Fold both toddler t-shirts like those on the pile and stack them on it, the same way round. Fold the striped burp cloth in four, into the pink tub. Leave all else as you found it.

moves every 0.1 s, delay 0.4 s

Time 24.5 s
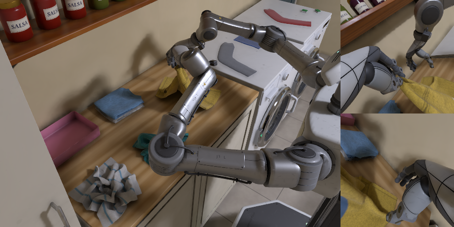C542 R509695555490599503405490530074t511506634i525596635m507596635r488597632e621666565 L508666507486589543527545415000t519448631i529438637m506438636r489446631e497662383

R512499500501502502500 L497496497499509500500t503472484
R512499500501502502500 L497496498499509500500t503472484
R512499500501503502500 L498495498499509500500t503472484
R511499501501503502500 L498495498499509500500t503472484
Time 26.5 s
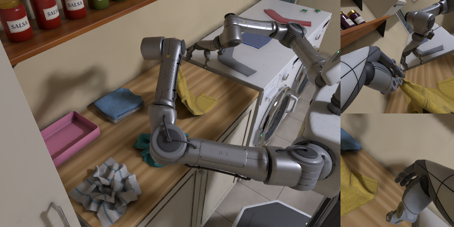C542 R531695559477597512415474547074t511506634i525596635m507596635r488597632e646664570 L503660505512593535470537412000t519448631i528437637m507438636r489446631e498654385

Lt503472483
L500499498t503472483
Lt503472483
Lt503472483
Lt503472483
Lt503472484
Lt503472484
L501497498t503472483
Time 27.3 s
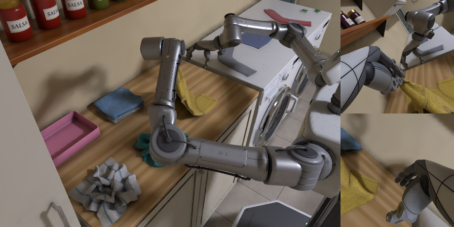C542 R531695559477597512415474546074t511506634i525596635m507596635r488597632e646664570 L502660505512593535471537412000t519448631i528437637m507438636r489446631e498655385

L501495498t503472483
Re497501500 L500493498t503472483e500494501
L500491499t503472483e500492502
Re498496500 L501489499t503472483e500490502
Re498495500 L501488498t503472483e500489502
R500500499e498494500 L501484498t503472483e500486502
Re498493500 L501482498t503472483e500485502
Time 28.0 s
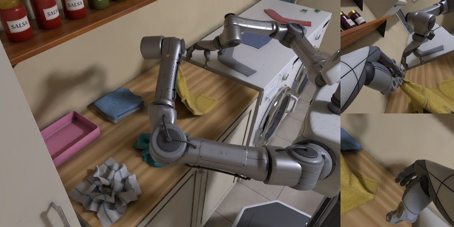C542 R531695559477597512415474546074t511506634i525596635m507596635r488597632e646664570 L502658505512593535471537412000t519448631i528437637m507438636r489446631e498654385

Re498492500 L501481499t503472483e501483502
Re498492500 L501480499t503472483e501484503
Re498493500 L500479498t503472484e500484503
Re498491500 L501477498t503472483e500481503
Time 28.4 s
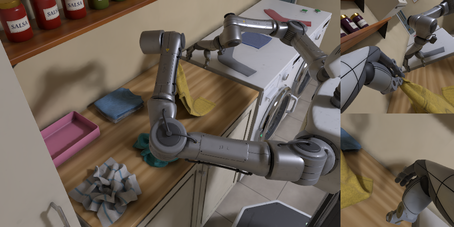C542 R530695560477597512415474546074t511506634i525596635m507596635r488597632e646661571 L502653505512593535471537412000t519448631i528437637m507438636r489446631e498648385

Re498491500 L501477498t503472483e500480503
Re498491499 L501477498t503472483e500480503
Re498490499 L501477499t503472483e500480503
Re497490499 L501477499t503472483e500479503
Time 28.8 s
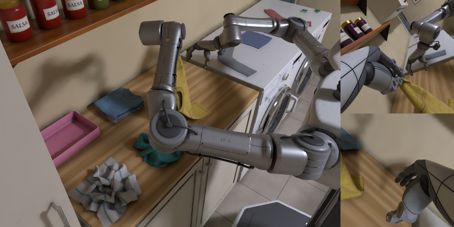C542 R530695560477597512415474546074t511506634i525596635m507596635r488597632e646657571 L502644505512593535471537412000t519448631i528437637m507438636r489446631e498640385

Re497490499 L501477499t503472483e500479502
Re497490499 L500479498t503472483e500480502
Re497491499 L500480498t503472483e500482502
Re497492499 L501481498t503472483e500483502
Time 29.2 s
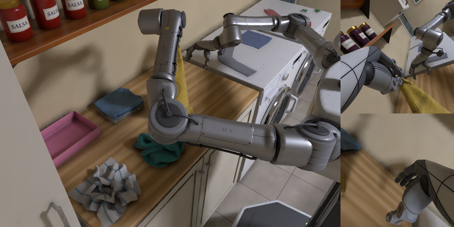C542 R530695560477597512415474546074t511506634i525596635m507596635r488597632e647652571 L503635505512593535471537412000t519448631i528437637m507438636r489446631e498631385

Re497493499 L501483499t503472483e500484502
R501498498e497494498 L501485498t503472483e500486502
Re497495498 L501487498t503472483e500489502
Re497496499 L501489498t503472483e500492503
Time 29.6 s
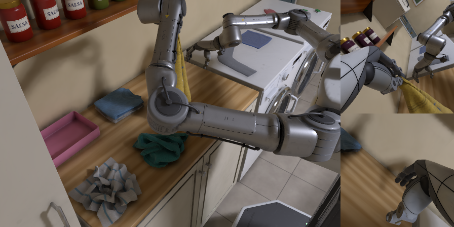C542 R530695559477597512415474546074t511506634i525596635m507596635r488597632e647647570 L502626505512593535471537412000t519448631i528437637m507438636r489446631e498621385

Re497498499 L500491499t503472483e500494503
L500493499t503472483
Lt503472483
Lt503472483
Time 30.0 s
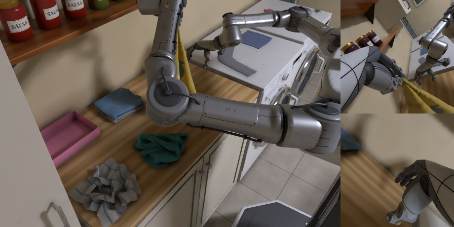C542 R530695559477597512415474546074t511506634i525596635m507596635r488597632e647643570 L503619505512593535470537412000t519448631i528437637m507438636r489446631e498614385

L501498498t503472483
Lt503472483
Lt503472483
Lt503472483
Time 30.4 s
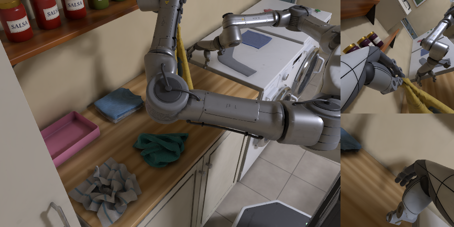C542 R531695559477597512415474546074t511506634i525596635m507596635r488597632e647643570 L502617505512593535471537412000t519448631i528437637m507438636r489446631e498612385

Lt503472483
Lt503472483
Lt503472483
Lt503472483
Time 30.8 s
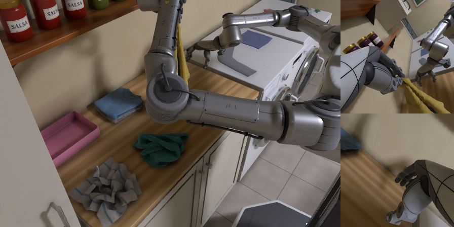C542 R531695559477597512415474546074t511506634i525596635m507596635r488597632e647643570 L502617505512593535471537412000t519448631i528437637m507438636r489446631e498612385

Lt503472483
Lt503472483
Lt503472483
Lt503472483
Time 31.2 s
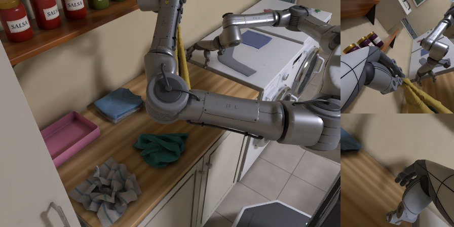C542 R531695559477597512415474546074t511506634i525596635m507596635r488597632e647643570 L502617505512593535471537412000t519448631i528437637m507438636r489446631e498612385

Lt503472483
Lt503472483
Lt503472483
Lt503472483
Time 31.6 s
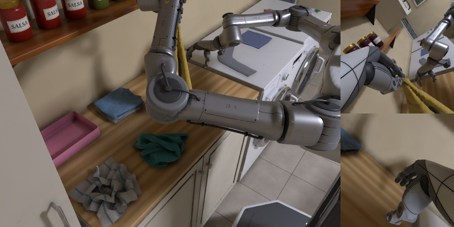C542 R531695559477597512415474546074t511506634i525596635m507596635r488597632e647643570 L502617505512593535471537412000t519448631i528437637m507438636r489446631e498612385

Lt503472483
Lt503472483
Lt503472483
Lt503472483
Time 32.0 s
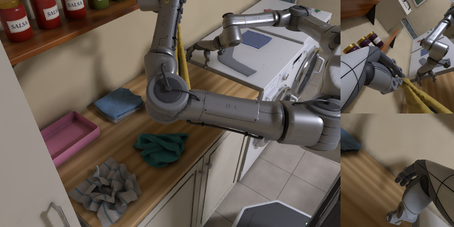C542 R531695559477597512415474546074t511506634i525596635m507596635r488597632e647643570 L502617505512593535471537412000t519448631i528437637m507438636r489446631e498612385

Lt503472483
Lt503472483
Lt503472483
Lt503472483
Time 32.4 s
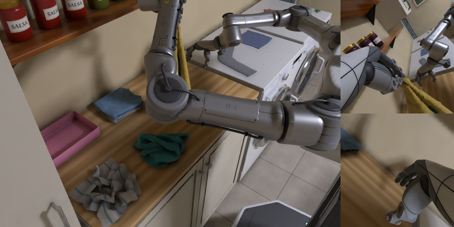C542 R531695559477597512415474546074t511506634i525596635m507596635r488597632e647643570 L502617505512593535471537412000t519448631i528437637m507438636r489446631e498612385

Lt503472483
Lt503472483
Lt503472483
Lt503472483
Lt503472483
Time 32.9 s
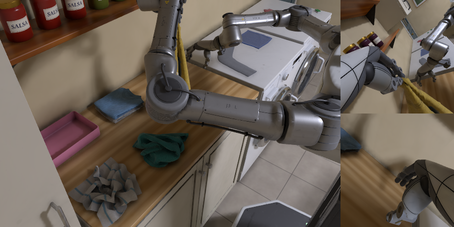C542 R531695559477597512415474546074t511506634i525596635m507596635r488597632e647643570 L502617505512593535471537412000t519448631i528437637m507438636r489446631e498612385

Lt503472483
R502499497501499501500 Lt503472483
R504499492501497502500 Lt503472483
R507499488501495504500i500499500m500499500 Lt503472483
R508499487501495505500 Lt503472483
R508499486501495505500r500499500 Lt503472483
R507499487502494504500t500501500 Lt503472483
R507499487502494504500 Lt503472483
